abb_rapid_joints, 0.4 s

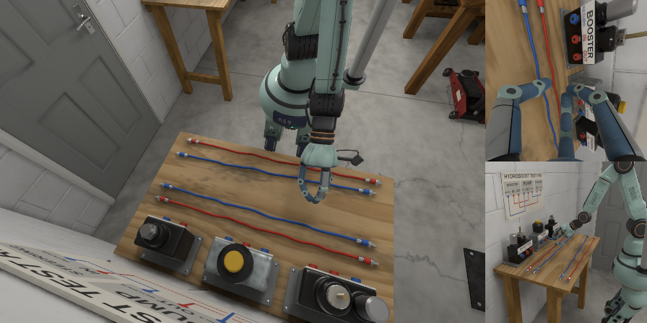R joints -19 13 138 21 -25 30, 485 131 1037, 74 11 -66, 58 -60 55, 18, tips 0 -34 146, 7 4 147, -7 4 147. Torso joints 312. Base. Camera 740 57 1631, -45 -22 -86, -29 95 -8
MoveAbsJ [-18.6,13.3,137.9,20.5,-25.4,29.9], vmax, fine, tool0;
g_MoveTo 18.2;
Set_thumb [0.0,-34.2,146.5];
Set_index [7.4,4.4,147.1];
Set_middle [-7.3,4.4,147.1];
Set_torso [311.6];
Set_base [0.0,0.0,0.0];

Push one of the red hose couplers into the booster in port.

MoveAbsJ [-18.2,15.4,134.5,12.5,-22.4,36.2], vmax, fine, tool0;
g_MoveTo 17.3;
Set_thumb [0.0,-34.3,146.4];
Set_index [7.4,4.5,147.2];
Set_middle [-7.4,4.5,147.2];
Set_base [-0.2,0.0,0.0];
